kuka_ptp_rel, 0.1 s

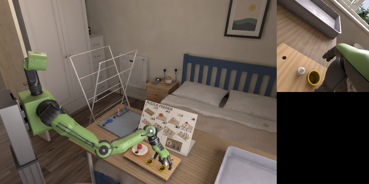R joints 35 40 65 -90 60, 530 -583 85, -4 1 -100, 15 -99 -2, 96, tips 15 -12 123, 23 105 124, 6 105 126, -10 40 66. Torso joints 696. Base. Camera -125 -1170 995, 57 70 -44, 77 -64 -2

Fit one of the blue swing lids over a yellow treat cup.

PTP_REL {A1 0.04, A2 0.09, A3 1.05, A4 -1.09, A5 -0.06}
